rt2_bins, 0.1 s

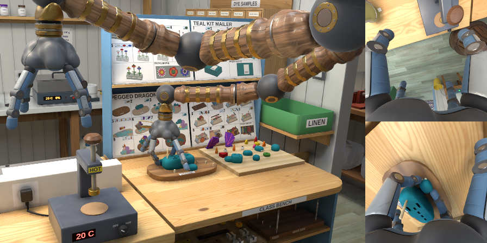R 820 -226 903, 1 1 -100, -22 -98 -1, 40, tips 0 -30 179, 136 0 165, 0 30 178, -137 0 165. L 676 449 1257, 0 0 -100, 0 -100 0, 195, tips 0 110 179, 110 0 179, 0 -110 179, -110 0 179. Base. Camera -66 1056 1490, 51 -82 -26, -84 -54 4

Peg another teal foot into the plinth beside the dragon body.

0 128 128 128 128 128 128 207 128 128 128 128 128 128 128 128 128 128 128 128 128 128 128 128 128 128 0 128 128 128 128 128 128 128 128 128 128 128 128 128 128 128
